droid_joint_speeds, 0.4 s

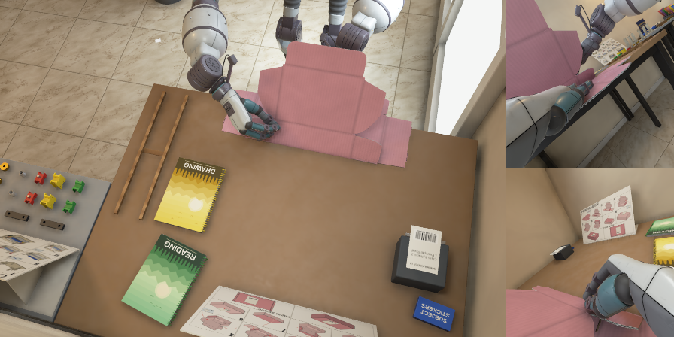R joints 39 15 -25 78 71 -54 11, 742 37 862, -22 78 -58, 96 27 0, 0, tips 21 56 152, 30 68 154, 6 64 154. L joints 0 16 -15 108 14 -26 -3, 570 114 732, 45 -14 -88, -82 32 -47, 34, tips 74 -128 91, 38 -177 120, 6 -188 127. Torso joints 543. Base. Camera 1433 285 2087, -39 -20 -90, -28 96 -8

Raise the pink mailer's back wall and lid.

[0.02, 0.00, -0.01, -0.03, 0.03, 0.00, -0.02, 1.00, 0.000, -0.015, 0.006, 0.000, 0.008, 0.004, 0.000, 0.004, 0.003, 0.01, 0.00, 0.00, -0.01, 0.00, 0.00, 0.00, 0.84, -0.010, -0.002, 0.002, 0.000, -0.001, 0.000, 0.000, -0.004, -0.003, -0.001, 0.000, 0.000, 0.000]
